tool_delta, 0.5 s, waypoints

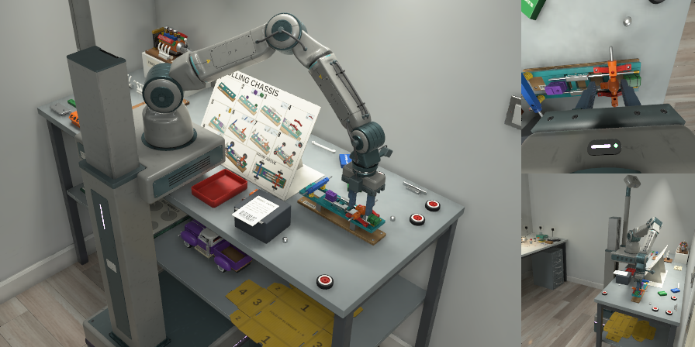R 278 1054 1366, 1 100 0, 71 -1 -70, 45. Base. Camera 1134, 0 57 82, 100 0 0

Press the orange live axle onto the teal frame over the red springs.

R508504482499501500501 B500500499
